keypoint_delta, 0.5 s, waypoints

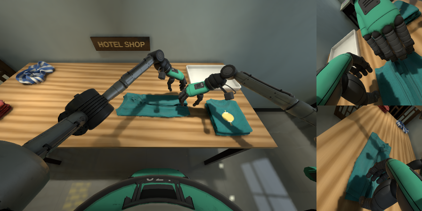R 161 441 339, -5 100 0, -100 -5 6, 46, tips 15 16 124, 21 77 125, 4 77 125, -13 78 122, -28 79 109. L 104 436 446, 6 100 0, -100 6 -8, 45, tips 15 -17 124, 21 -76 125, 4 -77 125, -13 -77 122, -28 -80 109. Base. Head 0 48. Camera 1323, 0 80 60, 100 0 0

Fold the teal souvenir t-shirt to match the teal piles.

R492510497508500504498501495t500500500i500500500m500499500r500499500l500500500 L549514489491500503500502493t500500500i500501500m500500500r500500500l500501500 B500500500
